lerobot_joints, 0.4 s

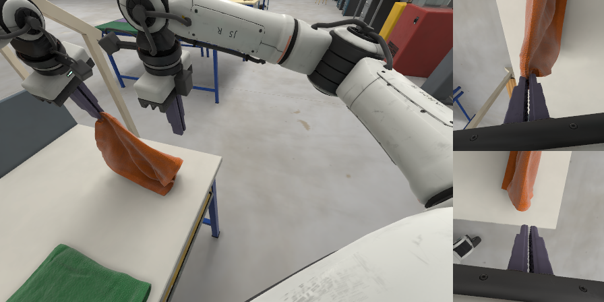R joints 96 20 -78 86 -97 102 16, 524 -74 1073, 19 -3 -98, 74 -65 16, 4. L joints 99 16 -89 56 -99 80 -87, 689 119 1072, 39 -2 -92, -71 62 -32, 4. Torso joints 392. Base. Head -24 46. Camera 144 -33 1363, 64 -29 -72, -41 -91 0
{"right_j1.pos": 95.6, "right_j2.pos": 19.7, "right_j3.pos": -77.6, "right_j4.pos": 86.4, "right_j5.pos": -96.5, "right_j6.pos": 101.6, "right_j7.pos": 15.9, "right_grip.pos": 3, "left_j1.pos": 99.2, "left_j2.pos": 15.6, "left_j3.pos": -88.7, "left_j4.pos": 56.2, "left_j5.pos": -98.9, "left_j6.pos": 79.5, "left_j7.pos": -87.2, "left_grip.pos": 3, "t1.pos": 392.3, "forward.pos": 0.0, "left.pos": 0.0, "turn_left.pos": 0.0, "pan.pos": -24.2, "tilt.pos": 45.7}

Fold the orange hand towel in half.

{"right_j1.pos": 99.3, "right_j2.pos": 19.5, "right_j3.pos": -80.5, "right_j4.pos": 85.3, "right_j5.pos": -93.8, "right_j6.pos": 100.7, "right_j7.pos": 16.0, "right_grip.pos": 0, "left_j1.pos": 100.0, "left_j2.pos": 16.1, "left_j3.pos": -87.9, "left_j4.pos": 56.7, "left_j5.pos": -98.6, "left_j6.pos": 79.2, "left_j7.pos": -87.2, "left_grip.pos": 0, "t1.pos": 391.7, "forward.pos": 0.0, "left.pos": 0.0, "turn_left.pos": 0.0, "pan.pos": -24.2, "tilt.pos": 45.7}
